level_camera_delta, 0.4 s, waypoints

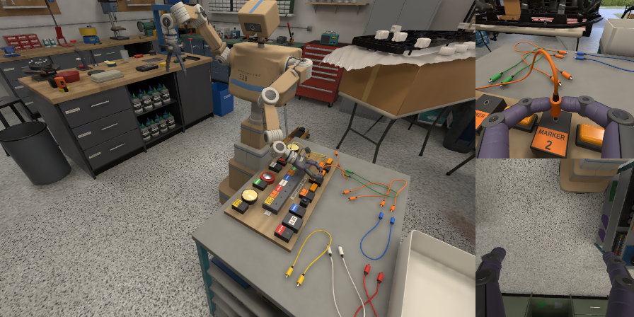R -342 329 1237, -1 100 -2, 80 0 -60, 126, tips 0 -74 146, 0 74 147. L 394 645 734, 88 34 -34, -35 -3 -94, 8, tips 0 14 129, 0 -11 130. Base. Camera 1551, 0 60 80, 100 0 0

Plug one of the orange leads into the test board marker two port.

R500500500i500500500 L500507500500500500492t500493497i500514490 B500500499
